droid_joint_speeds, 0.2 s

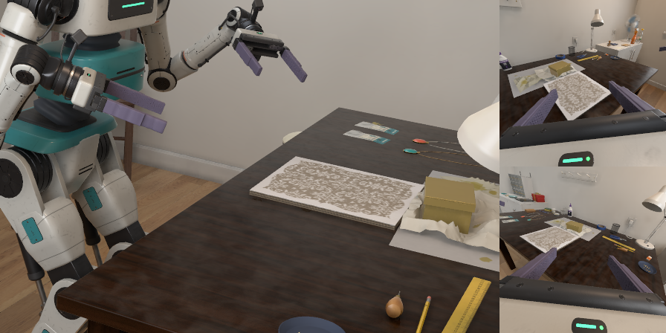R joints -13 18 48 135 -98 81 -35, 410 -328 227, 82 47 -32, 50 -86 2, 128. L joints -8 28 26 136 -105 70 -17, 448 232 226, 73 -60 -34, -58 -80 15, 128. Torso joints 317. Camera 1155 -1714 676, -35 88 -32, 91 39 10

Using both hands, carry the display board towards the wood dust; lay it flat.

[0.00, 0.00, 0.00, 0.00, 0.00, 0.00, 0.00, 0.00, 0.00, 0.00, 0.00, 0.00, 0.00, 0.00, 0.00, 0.00, 0.000]
